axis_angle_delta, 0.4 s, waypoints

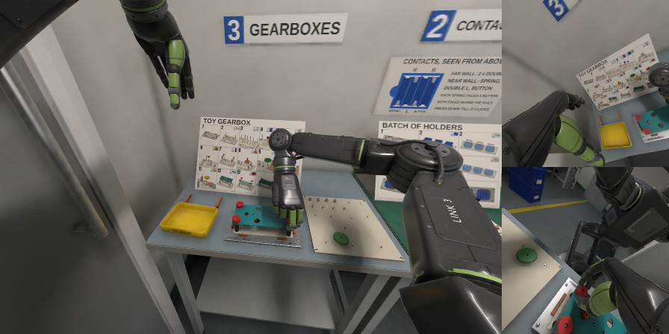R 391 -299 62, -2 -1 -100, -92 39 1, 17, tips 15 30 124, 24 62 126, 6 63 125, -10 43 56, -22 42 51. L 516 -80 388, -1 0 -100, -94 33 1, 96, tips 15 12 123, 21 -106 124, 4 -106 125, -13 -107 122, -28 -104 102. Base. Camera 104 -41 447, 79 -37 -50, -42 -91 0

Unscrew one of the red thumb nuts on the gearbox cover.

right position: -0.2 0.2 -0.1; rotation: -0.02 -0.01 -1.00 41.9; gripper: 3.1; thumb: 0.0 -0.7 0.0; index: 0.0 0.7 0.0; middle: 0.0 0.6 0.0; ring: 0.0 -0.1 0.3; little: 0.0 -0.1 0.2
left position: 0.0 0.0 0.0
